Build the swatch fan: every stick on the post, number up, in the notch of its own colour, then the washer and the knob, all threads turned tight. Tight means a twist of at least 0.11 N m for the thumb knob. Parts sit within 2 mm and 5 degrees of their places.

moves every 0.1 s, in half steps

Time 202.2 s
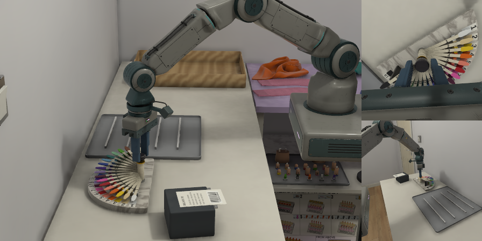C522 R473676626500600500464500407034e543575658

R500500500501386498500
R500500500500386500500
R500500500500386500500
R500500500501384498500
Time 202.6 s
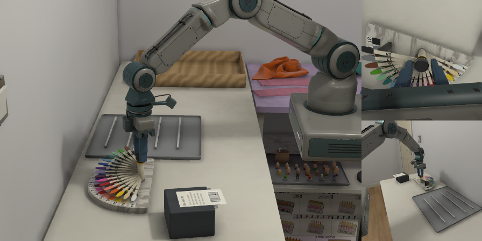C522 R473677626500600500547501412034e540575664

R500500500501384498500
R502500501500386500500
R502500501500386500500
R500500500500386500500
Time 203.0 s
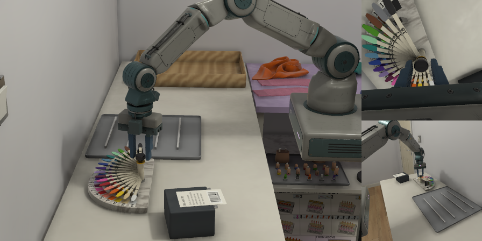C522 R474677626500600500598500479034e537577671

R500500500501386498500
R500500500501386498500
R499500502500386500500
R499500502498384499500
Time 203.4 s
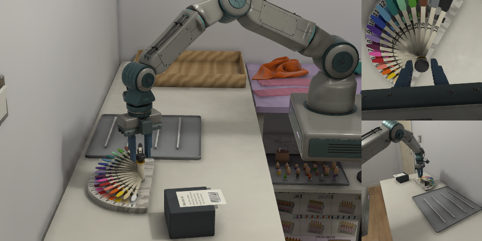C522 R473677626500600500580500561034e534579676

R502500501500384500500
R500502500500390500500
R500500500500410500500
R500498500500434500466
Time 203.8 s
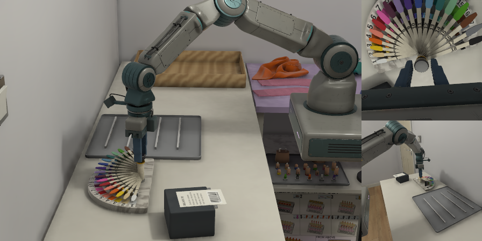C522 R473677626500600500518500598034e532582681

R500500500500464500500
hold
hold
R500500500500504500500
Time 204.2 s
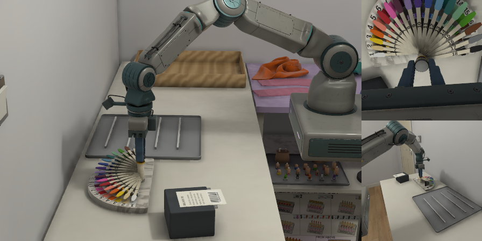C522 R474676626500600500508500600026e532583682

R500500500500524500500
R500500500500550500500e502496496
R500502500500580500500
R500502500500604500500
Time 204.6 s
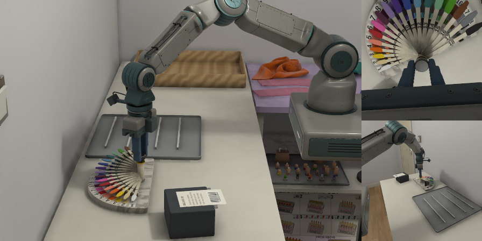C522 R474676626500600500551500586026e532582681

R500502500500614500500
R500502500500614500500
R500502500499614502500
R500502500499616502500
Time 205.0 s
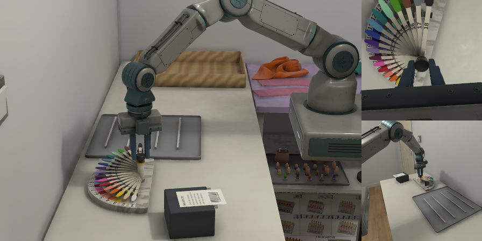C522 R473677626500600500599500517026e535579675

R499500502500616500500
R499500502500614500500
R501500503500614500500
R502500501500614500500
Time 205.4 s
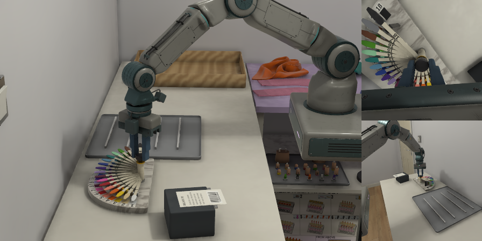C522 R473677626500600500577500436026e538576669

R502500501502616501500
R502500501502616501500
R502500501500614500500
R502500501500614500500
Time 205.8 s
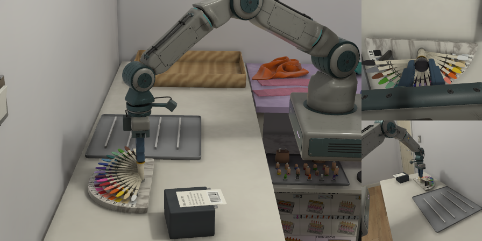C522 R473677626500600499501499400026e541575663

R502500501502614501500
R502500501500614500500
R502500501500616500500
R502500501500616500500
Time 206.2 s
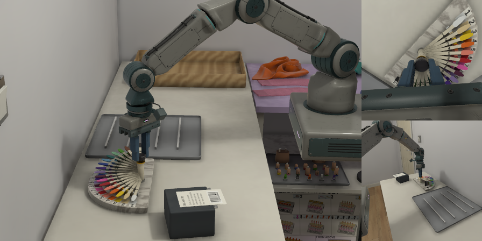C522 R473677626500600500425500434026e544575656

R502500501500614500500
R500500500500614500500
R500500500500614500500
R500500500500610500500
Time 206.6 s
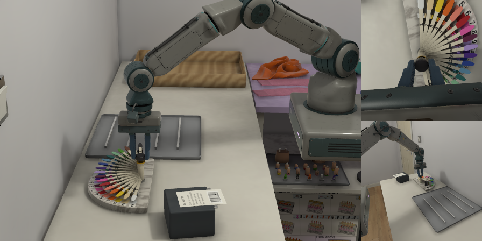C522 R473677626500600500401500514026e547576649

R500500500500592500500
R500500500502566501500
R500500500502534501500
R500500500499512502500
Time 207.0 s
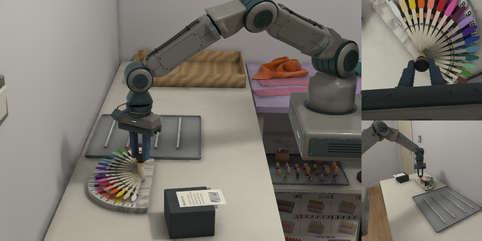C522 R474677626500600500415500552026e549578645

hold
hold
R500500500500498500510
R500500500500498500508
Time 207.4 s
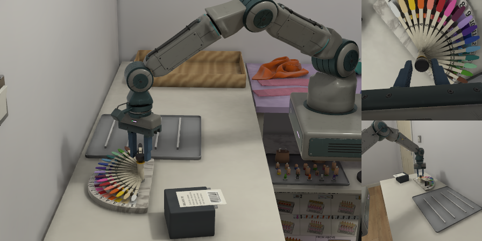C522 R473677626500600500415500552036e549577645

hold
hold
R500500500500496500500
R500500500500476500500
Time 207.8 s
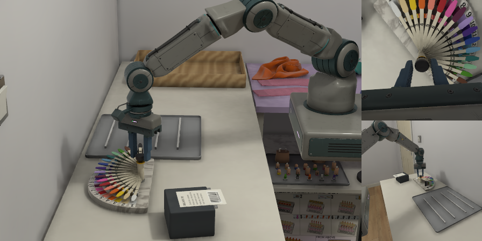C522 R474677626500600500413500549034e549577646

R499500502500452500500
R499500502500422500500
R500500500500398500500
R500498500500386500500
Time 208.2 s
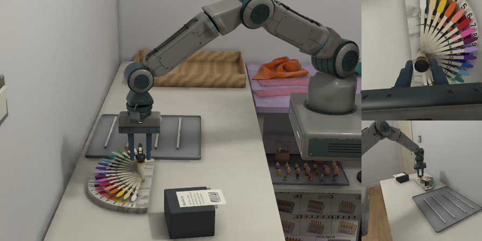C522 R473677626500600500401500488034e547576649

R500498500500384500500
R502500501500386500500
R502500501501386498500
R500500500501386498500
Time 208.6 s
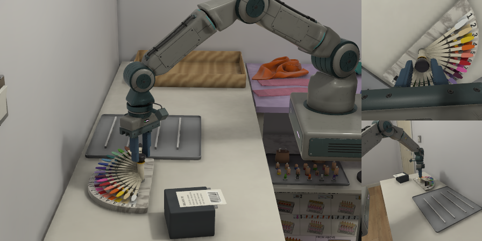C522 R474677626500600500445500417034e544575656

R497500501500386500500
R500500500500384500500
R502500501500384500500
R500500500500386500500
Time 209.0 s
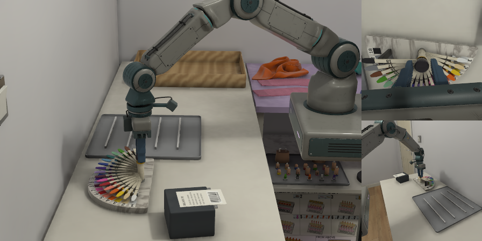C522 R474677626500600500528500404034e541575662

R500500500501386498500e483508536
R500500500501386498500
R499500502500386500500
R500500500500386500500
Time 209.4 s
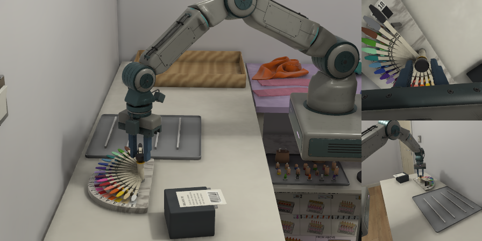C522 R473677626500600500591500458034e538577670

R500500500500386500500
R500500500500384500500
R502500501500384500500
R502500501500386500500
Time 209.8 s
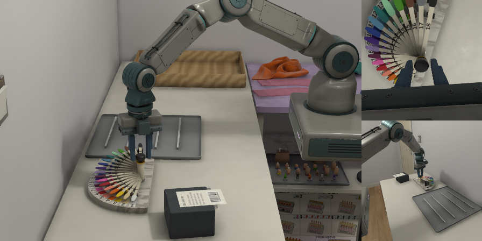C522 R474677626500600500591500543034e535579676

R500500500500386500500
R500500500500386500500
R500500500501390498500
R500500500500410500500
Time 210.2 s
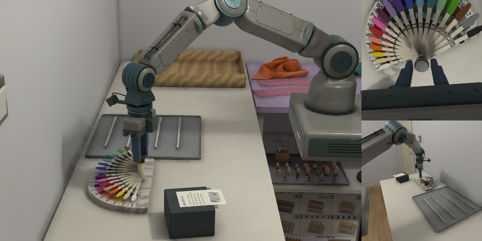C522 R473677626500600500530500595034e532582681

R500500500500434500466
R500500500500464500500
hold
hold
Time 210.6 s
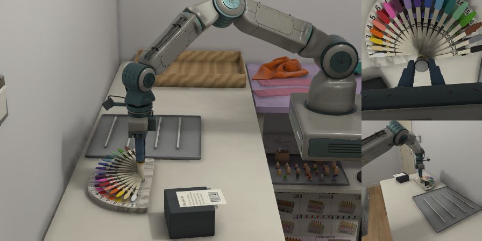C522 R474677626500600500508500600026e531584682

R500500500500504500500
R500500500500524500500
R500500500500550500500
R500500500500580500500
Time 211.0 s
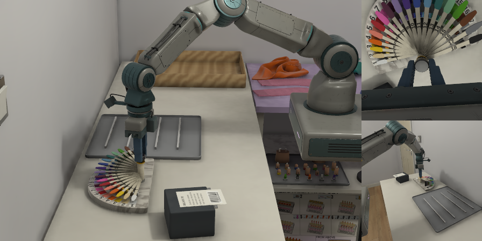C522 R474677626500600500533500594026e532583681

R500500500499602502500
R500500500499612502500
R500500500500616500500
R499500502500616500500e511490479
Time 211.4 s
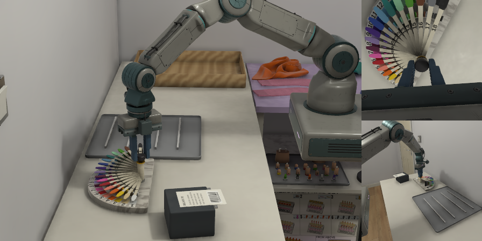C522 R474677626500600500593500537026e534579676

R499500502500614500500
R499500502500614500500
R499500502500616500500
R502500501500616500500
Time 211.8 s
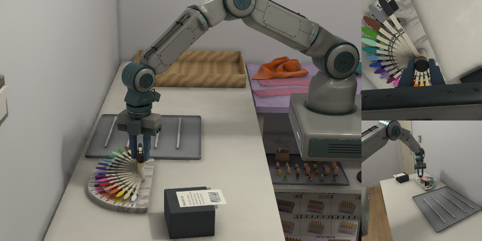C522 R473677626500600500589500454026e537577671

R502500501502614501500
R502500501502614501500
R502500501500614500500
R502500501500614500500
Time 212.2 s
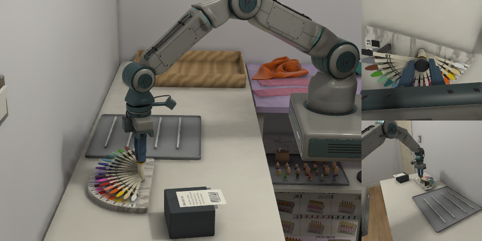C522 R473677626500600500523500403026e540576664

R502500501500616500500
R502500501500616500500
R502498501500614500500
R502498501500614500500
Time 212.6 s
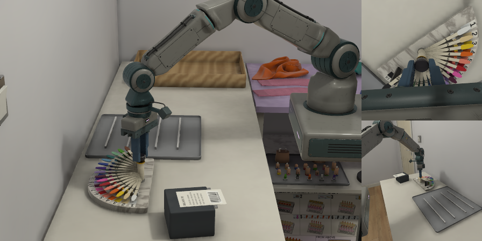C522 R473677626500600500441500419026e543575658

R502498501500614500500
R502498501500614500500
R500498500500616500500
R500498500500616500500
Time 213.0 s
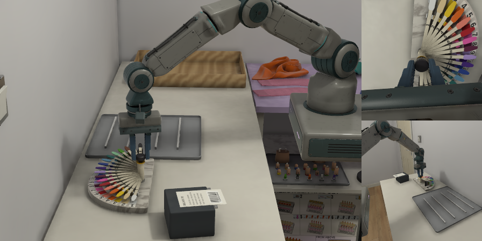C522 R473677626500600500400500493026e546576651

R500498500500612500500
R500498500502592501500
R500500500501566503500
R500500500499536502500
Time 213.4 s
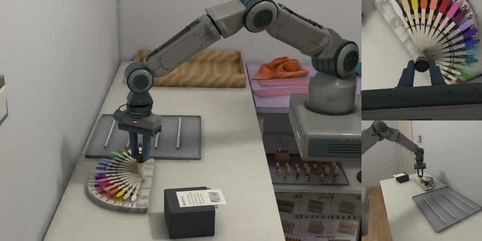C522 R473677626500600500413500550026e549578646

hold
hold
R502500501500502500519
hold
